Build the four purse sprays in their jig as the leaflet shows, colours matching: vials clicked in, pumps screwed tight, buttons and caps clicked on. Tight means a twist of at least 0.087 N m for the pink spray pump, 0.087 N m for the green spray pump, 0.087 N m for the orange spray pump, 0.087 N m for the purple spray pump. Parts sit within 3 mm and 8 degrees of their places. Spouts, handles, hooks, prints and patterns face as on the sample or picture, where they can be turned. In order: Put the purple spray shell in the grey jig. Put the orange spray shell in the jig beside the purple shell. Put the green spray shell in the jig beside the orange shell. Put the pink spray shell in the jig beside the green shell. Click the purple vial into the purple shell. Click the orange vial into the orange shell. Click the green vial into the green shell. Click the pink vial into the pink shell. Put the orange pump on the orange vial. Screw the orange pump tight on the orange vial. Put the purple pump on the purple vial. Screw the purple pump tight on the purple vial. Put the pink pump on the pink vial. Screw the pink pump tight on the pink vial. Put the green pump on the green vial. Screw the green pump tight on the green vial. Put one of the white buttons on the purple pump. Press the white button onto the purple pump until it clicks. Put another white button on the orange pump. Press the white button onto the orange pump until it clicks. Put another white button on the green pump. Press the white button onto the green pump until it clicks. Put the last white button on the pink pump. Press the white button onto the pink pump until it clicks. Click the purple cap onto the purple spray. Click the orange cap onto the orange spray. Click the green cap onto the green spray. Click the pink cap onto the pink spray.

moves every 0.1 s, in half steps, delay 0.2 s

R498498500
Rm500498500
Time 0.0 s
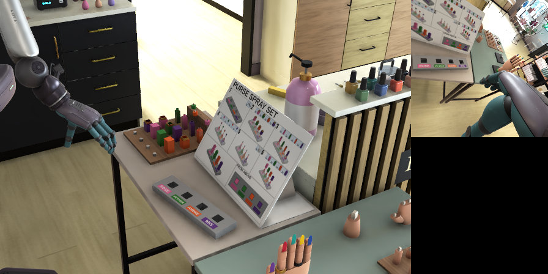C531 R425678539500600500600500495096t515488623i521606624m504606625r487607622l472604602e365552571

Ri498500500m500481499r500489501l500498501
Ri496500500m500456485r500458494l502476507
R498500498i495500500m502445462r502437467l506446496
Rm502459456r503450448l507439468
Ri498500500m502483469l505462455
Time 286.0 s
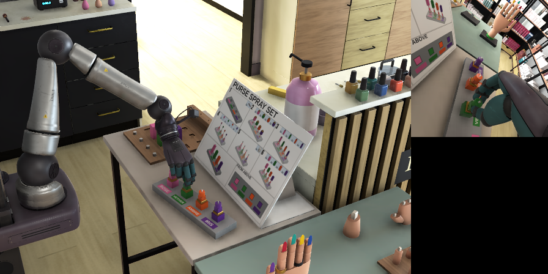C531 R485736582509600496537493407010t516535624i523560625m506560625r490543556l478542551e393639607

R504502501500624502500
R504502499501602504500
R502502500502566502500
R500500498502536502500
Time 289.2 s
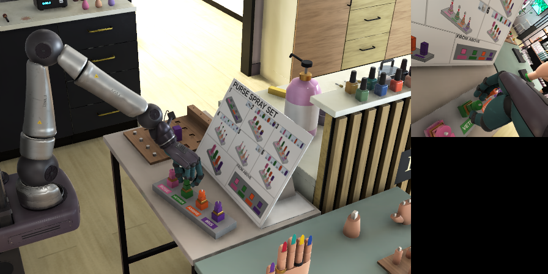C531 R486736582499600495597500474027t515526624i523568625m507568625r490540566l478539559e390630584

R499496496502446500500
R499496496502448500500
R499496496502448500500
R499498496500448500500
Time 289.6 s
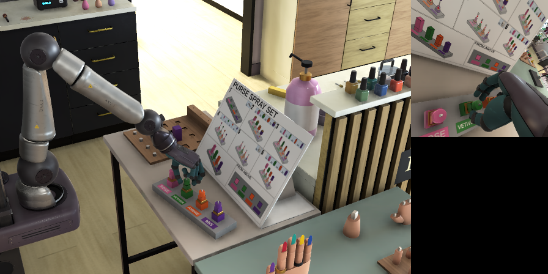C531 R486736582499600496600501506027t515526624i523568625m507568625r490540566l478539560e391628573

R500496498500450500500
R500498498502444502500e520502469
R500498500502432502500
R502496500504418501500
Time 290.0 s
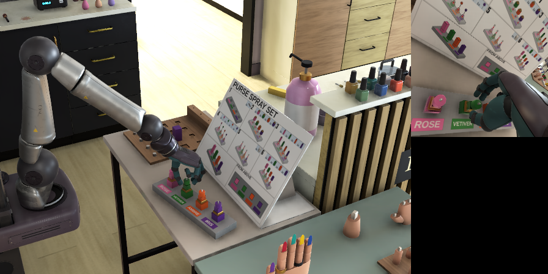C531 R486736582500600496594502534027t515526624i523568625m507568625r490540566l478539560e393628565

R502496500504404501500
R502496498504386501500
R499498496504370501500
R499498496504362501500
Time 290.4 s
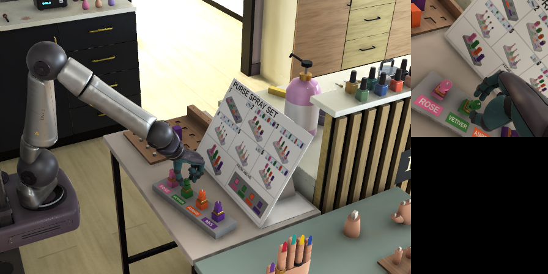C531 R486736582499600497569503573027t515526624i523568625m507568625r490540566l478539560e399629560

R499498494504366501500
R497498495504384501500
R497500495502414502500
R497500496500448502500
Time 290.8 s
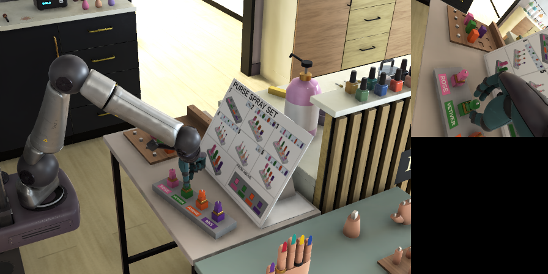C531 R486735582501600499500501600027t515526624i523568625m507568625r490540566l478539560e414635553

hold
hold
hold
hold
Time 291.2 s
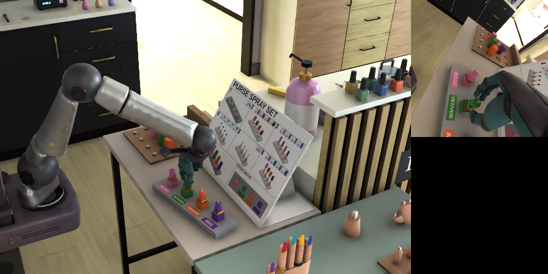C531 R486735581500600500470500595027t515526624i523568625m507568625r490540566l478539560e422640550

hold
hold
R498498500
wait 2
R496498503t500509500i500491500m500495500
Rt500510500i500490500
Rt500504500i500495500m500495500
R498498500500502500500t500499500m500495500
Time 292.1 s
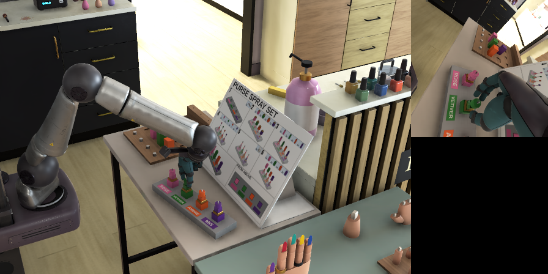C531 R486735582500600500470500595024t515528624i523566625m507567625r490540566l478539560e422640550

R498500500502504500500t500501500i500498500m500497500
R498502500502512500500t501511497i499493498m499497498r500500499l500500499
R498502498500530500500t502521493i498489496m499493496r500500497l501500497
R500500498500554500500
